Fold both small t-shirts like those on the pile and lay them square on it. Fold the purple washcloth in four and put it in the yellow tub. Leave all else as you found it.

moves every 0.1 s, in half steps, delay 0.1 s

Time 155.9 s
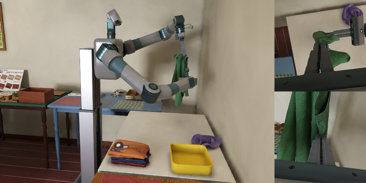C513 R596580693511509599599500489003e521581575 L591536699520598498488500401005e559493781

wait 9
R498498500
R496498497498500500500 L496498499500502498500
R494498487492500499500 L496500499500510498500
R490498476486500498500 L494502499500516498500
R487498468482500499500 L492504499502522498500
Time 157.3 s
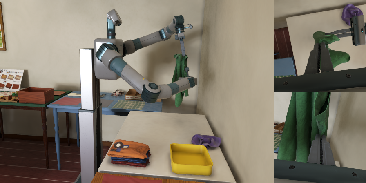C513 R596580692512511599599500488003e520580574 L591536699521598497485501401005e559493781

R485498465480500499500 L492504497504524499500
R486498461478500499500 L492504497504526499500
R484496459476500498500e500436462 L492504497504526501500
R485496457474500498500 L492506497504528499500
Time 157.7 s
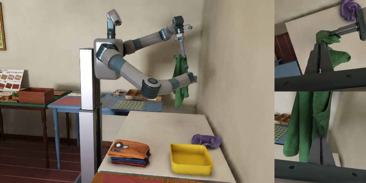C513 R594580686512522597599497488003e520572568 L590537698521598496472503404005e559494781

R483494457474500500500 L492506497504530499500
R483492455472502500500 L490506496504532499500
R483488455472502500500 L490506498504532499500
R483486453470502497500 L490508498504532499500
